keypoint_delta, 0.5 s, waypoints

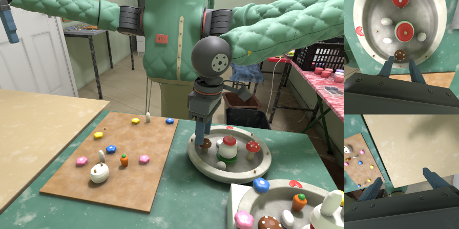R -448 110 562, 0 100 0, -97 0 25, 110. L 86 338 464, 0 100 0, -46 0 -89, 42. Camera 406, 0 51 86, 100 -1 0

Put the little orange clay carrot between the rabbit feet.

R499501500 L354490459483500531516500468
